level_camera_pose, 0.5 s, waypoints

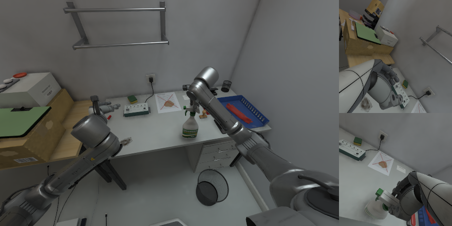R 139 462 541, -1 99 -15, 4 15 99, 19, tips 15 30 134, 25 65 135, 6 65 135, -12 65 131. L -264 370 446, 34 37 86, 94 -21 -28, 34, tips 14 -25 134, 25 -75 135, 6 -76 135, -11 -77 131. Base. Head -11 43. Camera 1467, 0 68 73, 100 0 0
R535615385499599485504515599019t500500500i500500500m500500500r500500500 L434593361534537586594479472034t500500500i500500500m500500500r500500500 B500500500 E500500

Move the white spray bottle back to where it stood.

R535617386499599486504514599004t499529490i497484494m500491496r500496499 L434592361534537586594479472034t499501500
